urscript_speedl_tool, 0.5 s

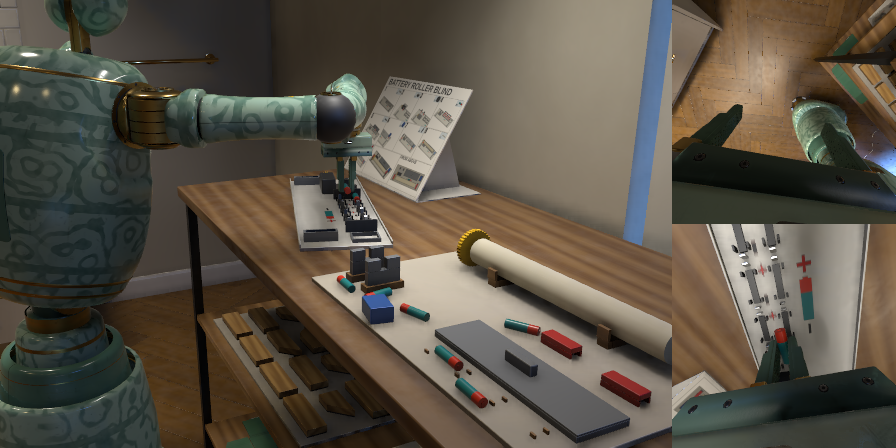R 21 380 1516, 0 100 0, -99 0 -15, 13. L -680 314 1806, 0 100 0, 81 0 -59, 110. Base. Camera 442, 0 30 95, 100 1 0

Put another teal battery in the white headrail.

speedl(in_tool([-0.083, 0.008, 0.040, 0.00, 0.01, 0.07]), a=5) # right
rq_move(254) # right
speedl(in_tool([0.000, 0.000, 0.000, 0.00, 0.00, 0.00]), a=5) # left
rq_move(0) # left
set_base([0.000, 0.000, 0.000])
